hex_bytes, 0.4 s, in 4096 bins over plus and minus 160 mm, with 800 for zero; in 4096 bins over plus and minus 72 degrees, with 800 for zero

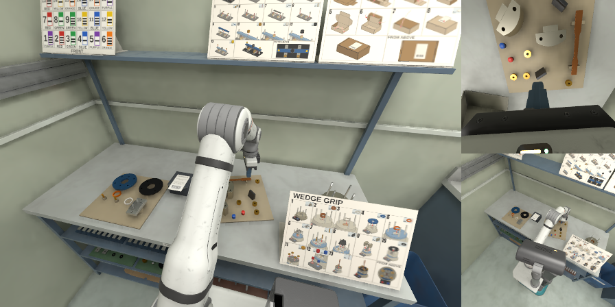R 88 594 651, 1 100 0, -7 0 100, 0. Base. Head -77 36. Camera 780, 0 58 81, 100 0 0

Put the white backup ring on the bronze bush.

DAD84E8888048006D5F6D800800800800800
